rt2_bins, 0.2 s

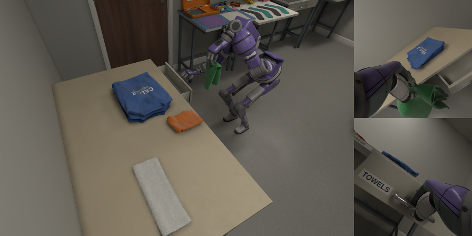R 625 -160 690, 73 -1 -69, 69 0 73, 6, tips 16 38 123, 20 58 125, 4 59 124, -13 60 121. L 613 147 1043, 1 0 -100, -100 1 -1, 5, tips 9 -39 123, 21 -57 125, 4 -61 125, -12 -57 123. Base. Camera 1336 995 1697, -34 -59 -73, -88 48 2

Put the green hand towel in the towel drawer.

0 124 127 128 127 129 128 255 128 128 128 128 128 128 128 128 128 128 128 128 128 128 128 128 128 128 255 128 128 128 128 128 128 128 128 128 128 128 128 128 128 128
